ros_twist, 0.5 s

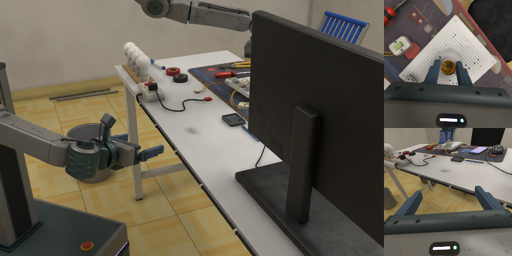R 515 -58 84, 17 95 -25, 98 -17 -1, 110. L 658 615 78, 0 31 -95, 100 -2 -1, 33. Camera 1047 -935 634, -36 82 -45, 92 39 -2

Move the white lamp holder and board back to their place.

right_twist: {linear: {x: 0.000, y: 0.001, z: 0.000}, angular: {x: 0.00, y: 0.00, z: 0.00}}
right_gripper: {position: 0.110}
left_twist: {linear: {x: 0.004, y: -0.001, z: -0.006}, angular: {x: 0.00, y: 0.00, z: -0.03}}
left_gripper: {position: 0.023}
